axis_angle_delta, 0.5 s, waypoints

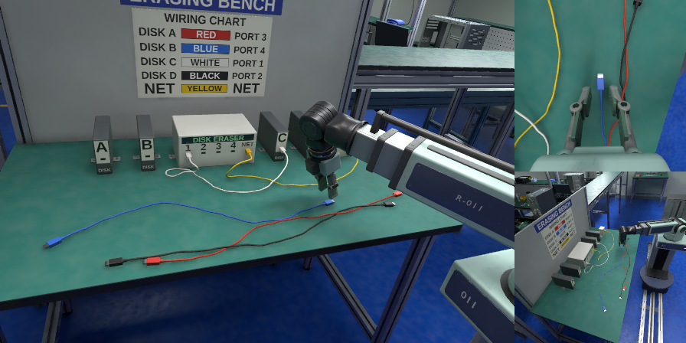R 244 -468 855, -36 -8 -93, -21 98 -1, 30. Base. Camera 737 226 1364, -33 -80 -50, -94 32 10

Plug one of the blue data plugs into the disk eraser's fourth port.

position: -0.6 -0.2 -3.5; rotation: 0.65 0.34 -0.68 0.6
base: 0.0 0.0 0.0
